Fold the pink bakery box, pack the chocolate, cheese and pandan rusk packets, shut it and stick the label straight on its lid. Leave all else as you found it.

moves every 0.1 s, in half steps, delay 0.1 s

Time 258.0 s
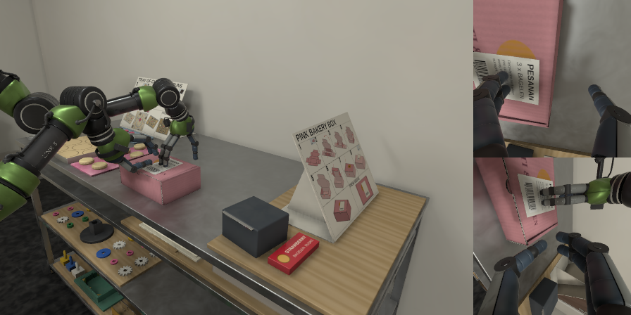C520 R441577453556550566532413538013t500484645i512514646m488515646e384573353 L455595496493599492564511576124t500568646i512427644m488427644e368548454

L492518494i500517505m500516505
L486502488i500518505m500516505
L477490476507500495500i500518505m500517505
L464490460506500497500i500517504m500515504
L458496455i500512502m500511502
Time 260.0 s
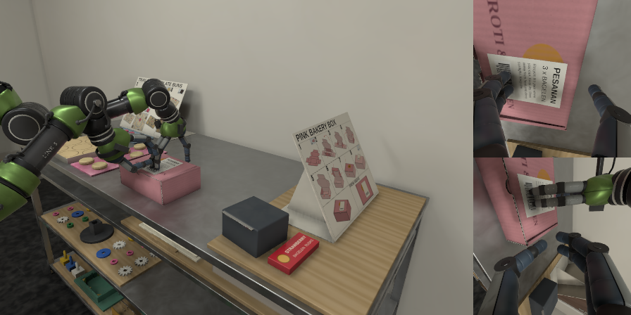C520 R441577453556550566532413539013t500484645i512514646m488515646e384573353 L449595489493599492564511576120t500568646i512429646m488431645e362554450

Li500506501m500505503
Li500507502m500507503
Li500507502m500508503
Li500508502m500509503
Li500509502m500510503
R510500490t500493500i500508500m500507500 L493508496i500510503
R538500468t500485500i500516500m500515500 L494478494i500510503m500511504
R566500445 L494444494i500510503
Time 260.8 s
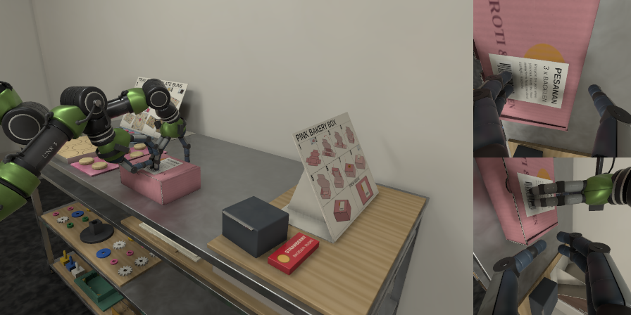C520 R442577452556550566532413539020t500481645i512518646m488518646e384573353 L449595489492599491564512576119t500568646i512432646m488432646e363554450

R583498429 L496414495506500497500i500508502m500509503
R590496421 L496388495i500499500m500500499
R591498419 L494368494i500495499m500495498
R579498429 L494370494m500494498
R552500453 L496408495i500496499
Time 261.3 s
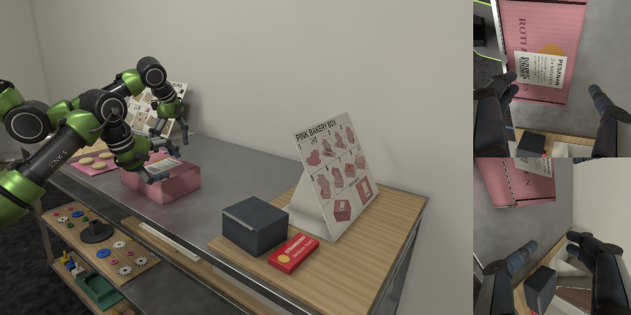C520 R460577438555550567532413538044t500469645i512530646m488530647e384574350 L448576488494600494564508577113t500568646i512437648m488438648e364553450

Lm500497499
L498484499
hold
hold
hold
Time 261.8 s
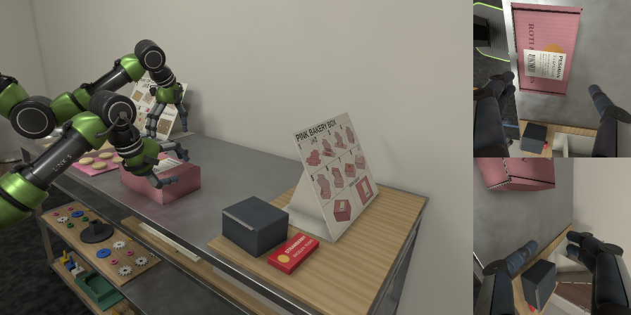C520 R465577434555550566532413539044t500469645i512530646m488530647e384574350 L448567488494600494564508577116t500568646i512434647m488434647e368550451

hold
R496498498
hold
R495498497
R496498498
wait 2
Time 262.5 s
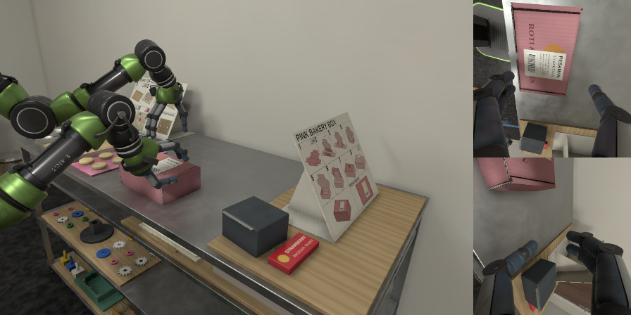C520 R464577433556550566532414539044t500469645i512530646m488530647e384574350 L448567488494600494564509577117t500568646i512434647m488434647e368549451

hold
hold
hold
hold
hold
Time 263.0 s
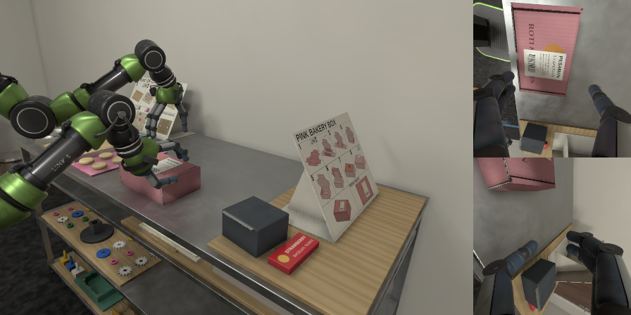C520 R464577433556550566532414539044t500469645i512530646m488530647e384574350 L448567488494600494564509577117t500568646i512434647m488434647e368550451

hold
hold
hold
hold
hold
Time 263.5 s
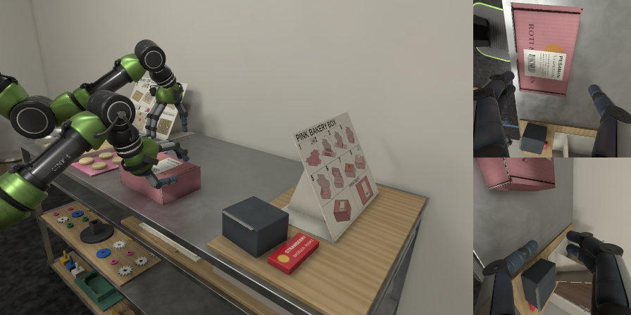C520 R464577433556550566532414539044t500469645i512530646m488530647e384574350 L448567488494600494564509577117t500568646i512434647m488434647e368550451

done
